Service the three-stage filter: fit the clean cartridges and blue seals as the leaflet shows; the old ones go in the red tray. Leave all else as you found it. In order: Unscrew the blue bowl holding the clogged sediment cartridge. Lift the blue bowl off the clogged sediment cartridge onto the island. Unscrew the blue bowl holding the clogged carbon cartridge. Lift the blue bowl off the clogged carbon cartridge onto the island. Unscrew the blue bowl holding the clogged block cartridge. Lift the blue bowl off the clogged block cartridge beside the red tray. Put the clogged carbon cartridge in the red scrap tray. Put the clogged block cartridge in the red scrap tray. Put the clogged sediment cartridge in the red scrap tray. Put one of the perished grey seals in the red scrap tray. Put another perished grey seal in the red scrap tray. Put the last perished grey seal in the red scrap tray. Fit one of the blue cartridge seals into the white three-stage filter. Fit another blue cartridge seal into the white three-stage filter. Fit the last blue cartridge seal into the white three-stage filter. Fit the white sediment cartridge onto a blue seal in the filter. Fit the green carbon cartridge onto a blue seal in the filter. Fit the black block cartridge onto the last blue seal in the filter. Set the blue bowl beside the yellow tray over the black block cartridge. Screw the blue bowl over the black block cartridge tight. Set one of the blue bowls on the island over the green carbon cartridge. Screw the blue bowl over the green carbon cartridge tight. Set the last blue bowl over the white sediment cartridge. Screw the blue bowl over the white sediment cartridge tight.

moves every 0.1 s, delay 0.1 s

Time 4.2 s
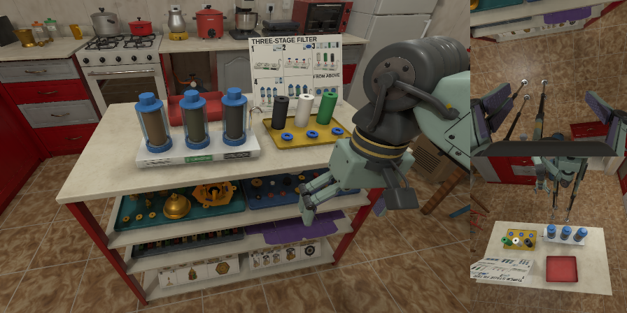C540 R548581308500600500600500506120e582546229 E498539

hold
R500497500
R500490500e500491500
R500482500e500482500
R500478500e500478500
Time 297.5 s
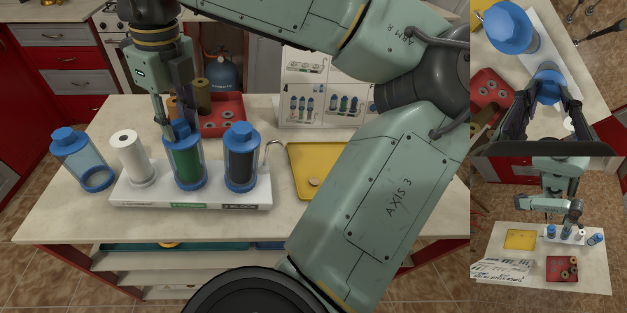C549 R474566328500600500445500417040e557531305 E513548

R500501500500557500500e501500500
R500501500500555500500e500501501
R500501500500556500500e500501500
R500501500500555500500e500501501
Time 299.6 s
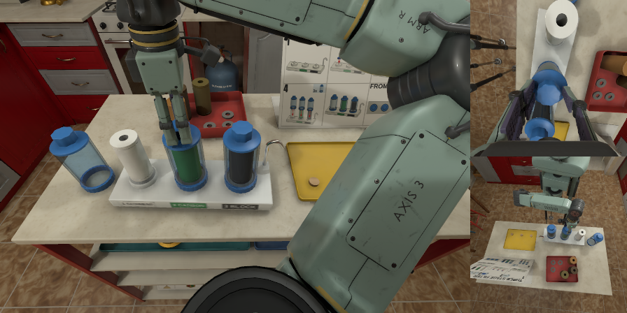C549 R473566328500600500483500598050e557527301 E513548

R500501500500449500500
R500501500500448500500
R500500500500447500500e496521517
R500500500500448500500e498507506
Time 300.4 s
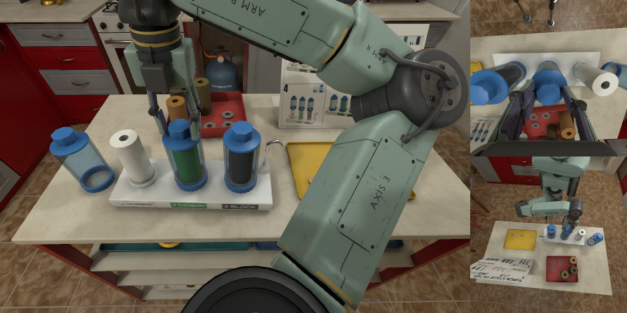C549 R474566328499600501400499494050e556540312 E513548

R500500500500448500500e499500501
R500500500500448500500e499502502
R500500500500448500500e499500500
R500500500500446500500e500498499
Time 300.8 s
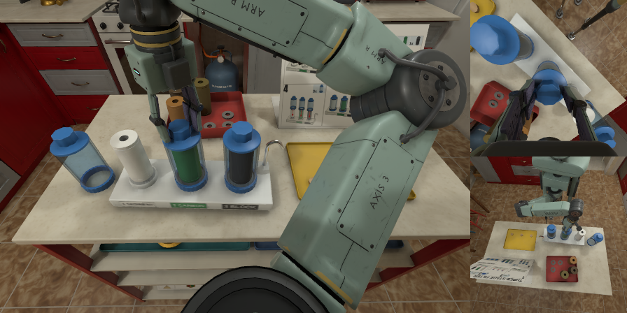C549 R474566328499600500433499426050e555541312 E513548

R500500500500447500500e500500500
R500500500500447500500e499502502
R500500500500448500500e500500500
R500500500501447500500e500498499
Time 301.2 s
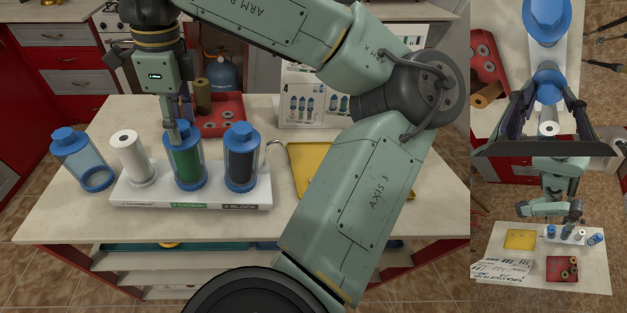C549 R474566328500600499506499400050e555541312 E513548

R500500500501448500500e500500500
R500500500500447500500e499501501
R500500500500447500500e500500500
R500500500500448500500e500498499
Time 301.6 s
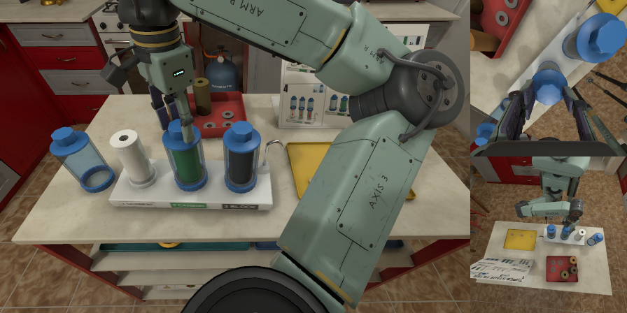C549 R473566328500600500575500434050e555541312 E513548

R500500500500448500500e499500501
R500500500500448500500e499501501
R500500500500448500500e500499499
R500500500500446500500e500498499
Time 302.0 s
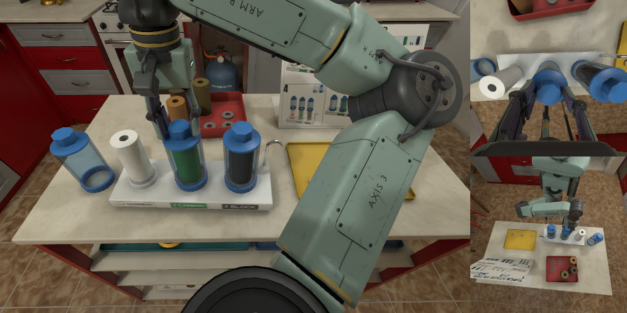C549 R473566328500600500600500505050e555541312 E513548

R500500500500446500500e498503503
R500500500500450500500e499502502
R500500500500469500500e500499499
R500500500501489500500
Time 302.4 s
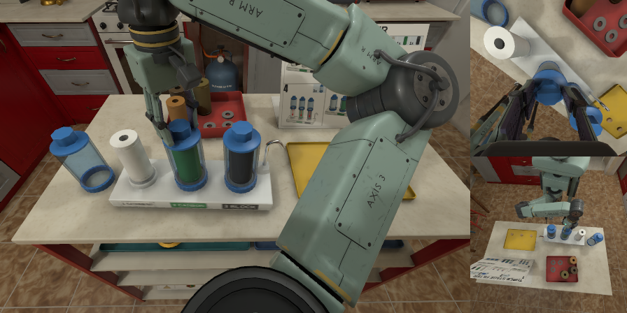C549 R473566328500600499568500573050e555541313 E513548

hold
hold
R500500500500501500480
hold
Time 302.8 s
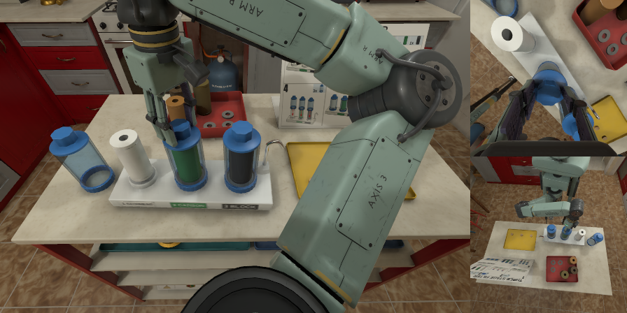C549 R473566328500600500560500580050e555541312 E513548

hold
hold
hold
hold
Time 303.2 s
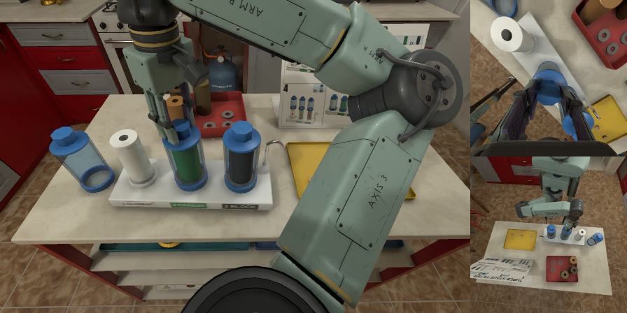C549 R473566328500600500561499579041e555541312 E513548

hold
hold
R500500500500502500500
R500500500499513500500
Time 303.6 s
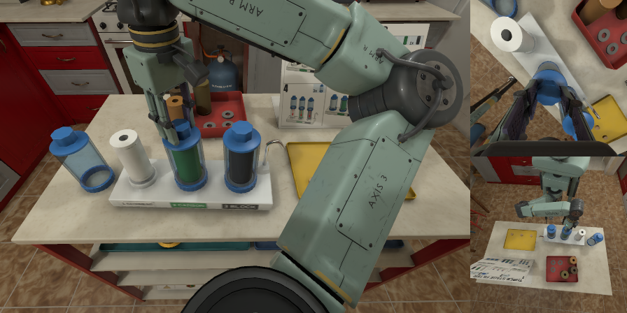C549 R473566328500600500561499579040e555541312 E513548

R500500500499527500500
R500500500499541500500e504475480
R500500500499550500500e503478482
R500500499499554500500e502488490
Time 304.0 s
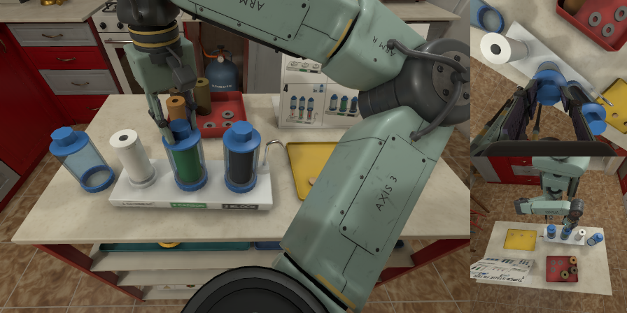C549 R473566328500600500585499552040e556535307 E513548

R500500499500555500500e501496496
R500500499500555500500e501500500
R500500500500554501500e500504503
R499500500500553501500e501503502
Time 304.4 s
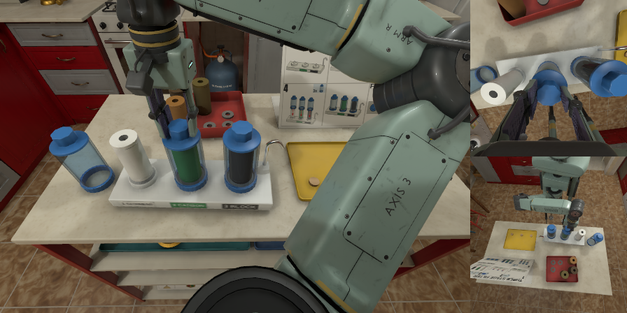C549 R474566328501600500597499474040e556531305 E513548

R499500500500555501500e501500499
R499500500500555501500e501498497
R499500500500554501500e501500499
R499500500500554501500e501504502
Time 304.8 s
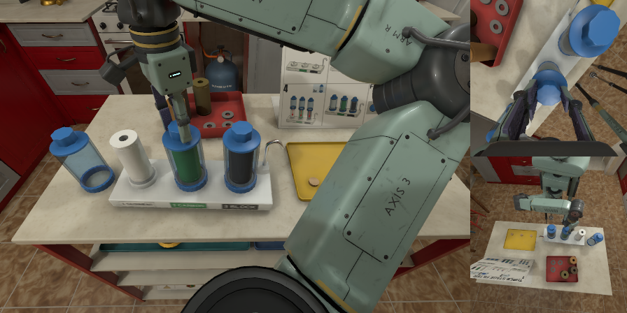C549 R474567328500600500557499418040e557531305 E513548

R499500500500555501500e501504502
R499500500500554501500e501500499
R499500500500555501500e501501500
R499500500500554500500e501502501
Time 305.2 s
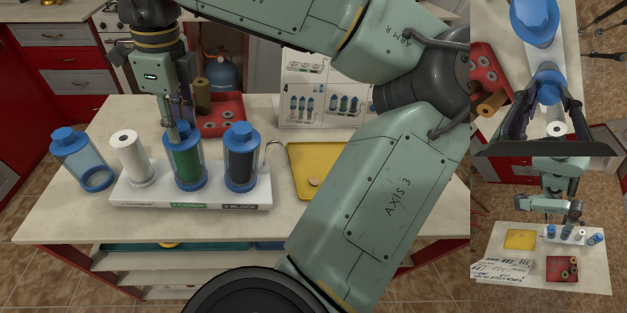C549 R474567328500600499471500404040e557532305 E513548

R499500500500555500500e500502501
R499500500501555500500e500500500
R499500500501554500500e500497498
R499500501500553500500e500499500
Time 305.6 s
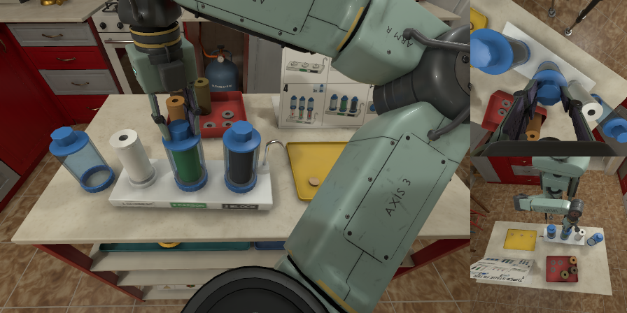C549 R474567328500600500410500456040e557532305 E513548

R500500501500554500500e500500500
R500500501500553500500e500501501
R500500500500553500500e499500501
R500500500500547500500e499498499
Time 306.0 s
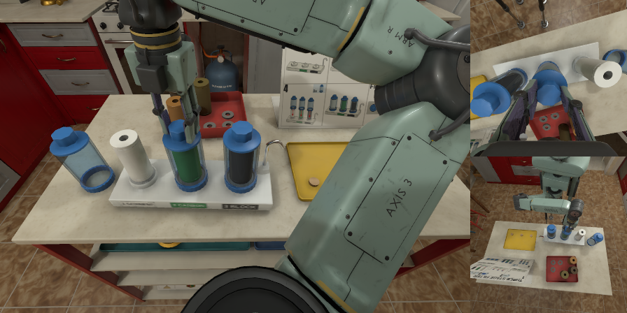C549 R474567328500600500403500523040e557532305 E513548

R500500500500538500500e499499500
R500500500500529500500e499502502
R500500500500524500500
R500500500500519500500
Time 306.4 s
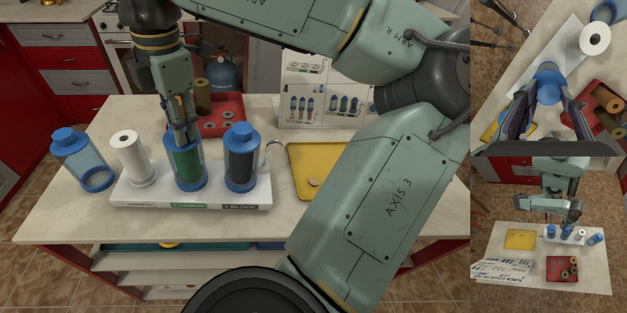C549 R473567328500600500438500579040e557532305 E513548

R500500500500515500500
R500500500500512500500
hold
R500500500
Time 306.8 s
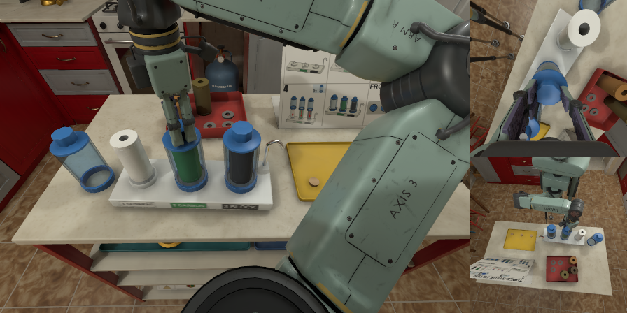C549 R474567328500600501453500588041e557529303 E513548

hold
R500500500500504500516
hold
hold
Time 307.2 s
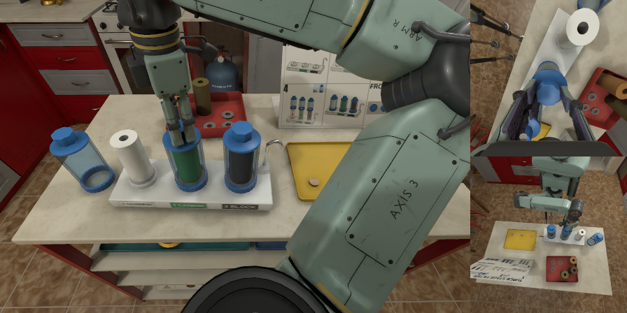C549 R473567328500600501455500589044e557529302 E513548

hold
R500498500e499502502
R500490500500499500500
R499482500500497500500
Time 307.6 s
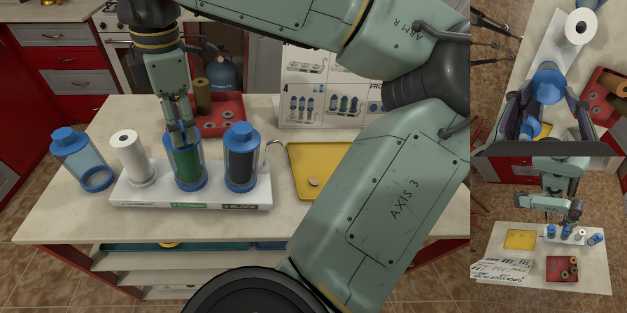C549 R474566328500600501457500590056e557529302 E513548

R494478500500495500500
R486480501500492500500e484494509
R474486502500488500500e474504525
R464494503500485500500e466508532
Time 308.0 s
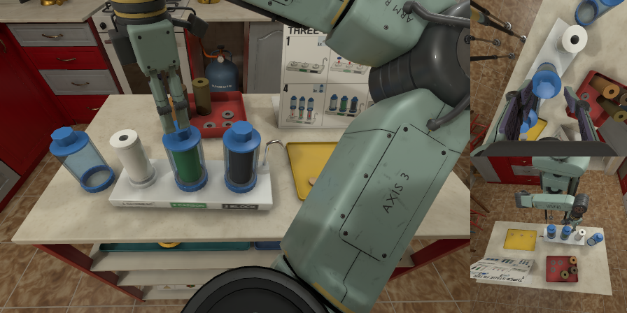C549 R469557328500600501448499586056e553527304 E513548

R457499504500483500500e461505529
R456502504500482500500e459501522
R455503504501482500500e459501519
R455504504501482500500
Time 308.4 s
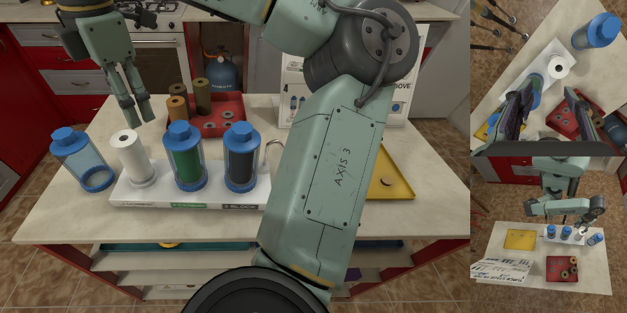C549 R451557330500600500428500569056e536529316 E513548

R455504504500482501500
R454504504500481501500
R455505504501481501500
R455506504501482501500
